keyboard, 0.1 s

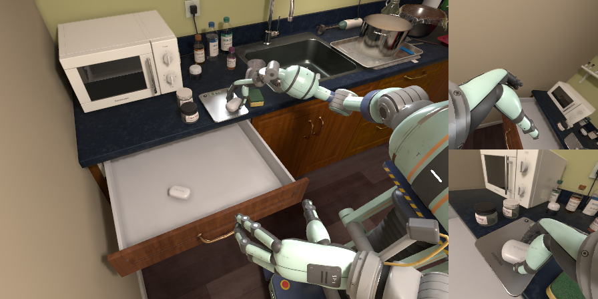R 50 720 965, -32 90 -30, -77 -6 64, 48, tips 15 14 124, 21 76 125, 4 77 125, -12 76 122. L 84 384 218, -22 40 89, 97 -2 25, 96, tips 15 12 123, 21 -106 124, 4 -106 125, -13 -107 122. Camera 920, 0 73 69, 100 0 0

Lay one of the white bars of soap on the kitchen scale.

R> index 0 1 0 middle 1 1 0
